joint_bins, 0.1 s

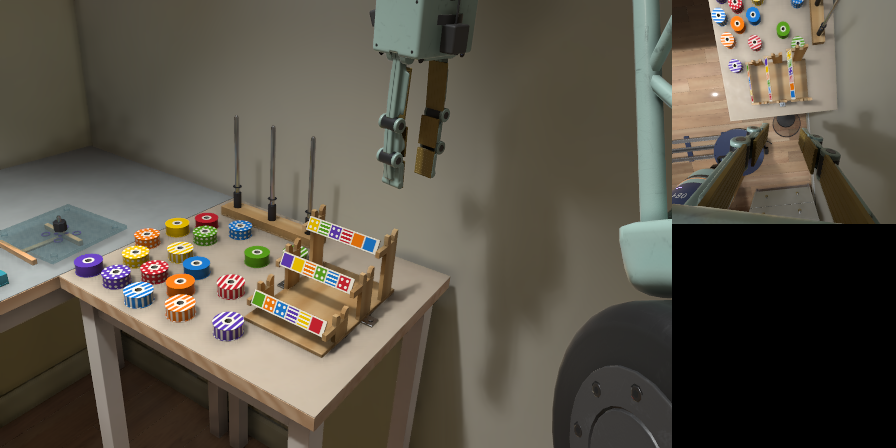R joints 49 24 117 -2 39 -34, 441 -481 304, -2 0 -100, -23 -97 1, 60. Torso joints 182. Base. Camera 100 252 596, 48 -76 -44, -83 -56 7

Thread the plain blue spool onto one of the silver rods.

123 132 123 130 129 136 88 128 128 128 128
